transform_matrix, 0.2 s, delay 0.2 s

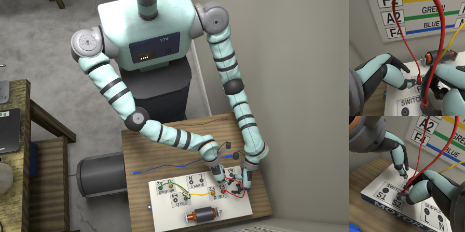R 570 146 938, 9 36 -93, 98 -19 2, 7, tips 19 26 104, 13 54 105, 5 37 54. L 627 162 956, 7 -63 -78, -100 -5 -4, 12, tips 14 -22 104, 13 -57 105, 6 -36 59. Base. Camera 629 -111 2032, -33 12 -94, 30 96 2
right matrix: 0.172 0.981 0.094 0.570 0.914 -0.195 0.356 0.146 0.367 0.025 -0.930 0.938; gripper: 0.007; thumb: 0.019 0.026 0.104; index: 0.013 0.054 0.105; middle: 0.005 0.037 0.054
left matrix: 0.014 -0.998 0.066 0.627 -0.779 -0.052 -0.625 0.162 0.627 -0.042 -0.778 0.956; gripper: 0.012; thumb: 0.014 -0.022 0.104; index: 0.013 -0.057 0.105; middle: 0.006 -0.036 0.059
base: 0.000 0.000 0.000

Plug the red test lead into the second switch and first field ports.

right matrix: 0.123 0.992 0.036 0.572 0.947 -0.128 0.294 0.148 0.297 -0.002 -0.955 0.944; gripper: 0.008; thumb: 0.013 0.025 0.104; index: 0.012 0.054 0.105; middle: 0.005 0.037 0.059
left matrix: 0.009 -0.998 0.069 0.626 -0.772 -0.051 -0.633 0.170 0.635 -0.047 -0.771 0.966; thumb: 0.013 -0.022 0.105; index: 0.013 -0.057 0.106; middle: 0.005 -0.036 0.063
